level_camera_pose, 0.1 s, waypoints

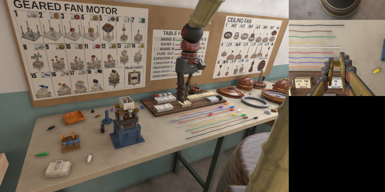R 189 296 669, 0 100 1, -89 1 -45, 13. Camera 459, 2 41 91, 100 -4 0
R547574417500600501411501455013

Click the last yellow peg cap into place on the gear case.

R523565402500600500418500442000
